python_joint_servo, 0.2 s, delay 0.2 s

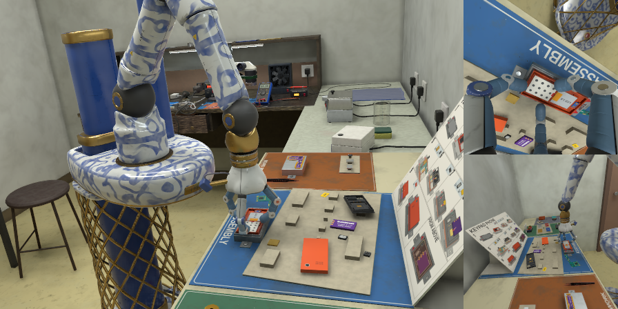R joints -6 33 0 124 1 24 -116, 432 38 27, -1 0 -100, -52 85 0, 47, tips 0 -32 133, 27 16 133, -27 15 133. Torso joints 541. Base. Camera 1035 -498 474, -73 61 -32, 66 74 -10
arm.servo_j([-0.109, 0.576, -0.008, 2.159, 0.011, 0.412, -2.027])
arm.gripper.move(0.047)
arm.move_thumb(0.000, -0.032, 0.133)
arm.move_index(0.027, 0.016, 0.133)
arm.move_middle(-0.027, 0.015, 0.133)
torso.move(0.541)
base.move(0.000, 0.000, 0.000)

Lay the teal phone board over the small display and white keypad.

arm.servo_j([-0.240, 0.521, -0.035, 2.230, 0.040, 0.391, -1.858])
arm.gripper.move(0.042)
arm.move_thumb(0.000, -0.031, 0.132)
arm.move_index(0.026, 0.015, 0.132)
arm.move_middle(-0.026, 0.016, 0.133)
